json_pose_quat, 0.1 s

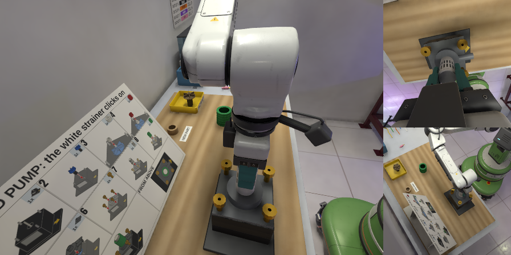R 664 197 176, 0 0 -100, -8 -100 0, 38. Base. Camera 691 446 494, 23 -74 -63, -97 -21 -10
{"arm": {"position": [0.664, 0.197, 0.176], "rotation": [0.001, 0.999, -0.038, 0.000], "gripper": 0.038}, "base": [0.000, 0.000, 0.000]}

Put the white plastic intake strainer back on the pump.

{"arm": {"position": [0.664, 0.197, 0.168], "gripper": 0.026}}
